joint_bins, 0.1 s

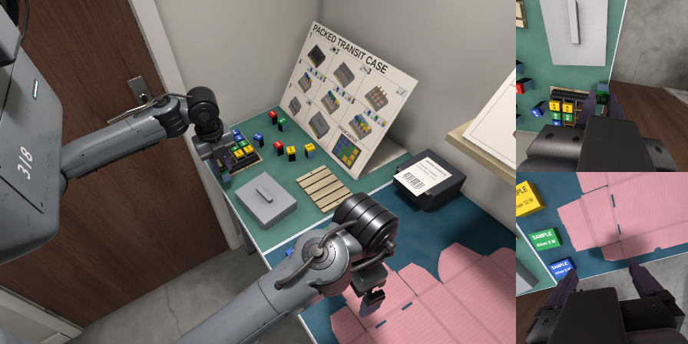R joints -2 -1 -10 103 -5 -102 15, 414 -168 134, 0 0 -100, 0 -100 0, 94. L joints -24 -6 11 117 -20 -93 -77, 289 265 95, 0 0 -100, -100 -9 0, 23. Torso joints 595. Base. Camera 239 -351 739, 15 64 -75, 92 -37 -13

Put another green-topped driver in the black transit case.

128 128 128 128 128 128 128 255 132 128 131 126 145 125 132 46 129 128 128 128
